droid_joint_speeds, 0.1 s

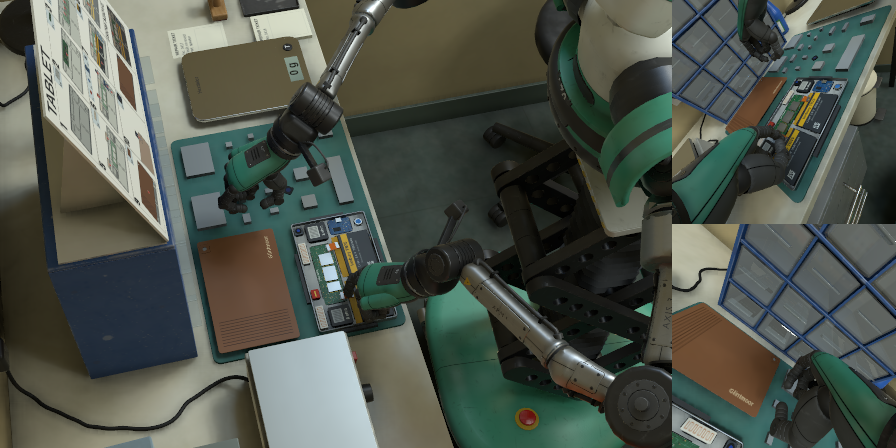R joints 66 29 -73 94 31 -71 59, 570 -44 63, 0 0 -100, 100 9 0, 9, tips 17 29 106, 18 64 108, 6 43 74, -10 41 66, -22 40 59. L joints 47 65 -71 129 34 -56 47, 392 141 22, -6 1 -100, -90 43 6, 0, tips 32 -78 94, 27 -108 121, 5 -41 64, -10 -38 59, -22 -37 55. Torso joints 228. Base. Camera 604 914 1370, -10 -57 -82, -99 15 1

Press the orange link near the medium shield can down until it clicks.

[0.00, 0.00, 0.00, 0.00, 0.00, 0.00, 0.00, 0.91, 0.000, 0.000, 0.000, 0.000, 0.000, 0.000, 0.000, 0.000, 0.000, 0.000, 0.000, 0.000, 0.000, 0.000, 0.000, 0.01, 0.02, 0.01, -0.04, 0.04, 0.04, -0.04, 1.00, 0.000, 0.000, 0.000, 0.011, 0.002, 0.006, 0.000, 0.000, 0.000, 0.000, 0.000, 0.000, 0.000, 0.000, 0.000, 0.000, 0.000, 0.000, 0.00]
